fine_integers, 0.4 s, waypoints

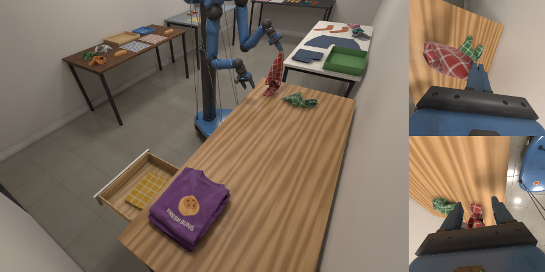R 416 -252 950, 37 29 -88, -93 7 -36, 65. L 520 70 1146, 66 0 -75, 75 -1 66, 3. Base. Camera 932 -1645 1798, -42 60 -68, 84 54 -4
41556,-25241,95050,-18668,18865,-700,6518,51955,6995,114598,18059,17916,6811,254,0,0,0

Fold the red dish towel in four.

41542,-25273,95188,-18698,18905,-766,6518,52027,6947,114547,18057,17908,6818,51,-41,12,-1
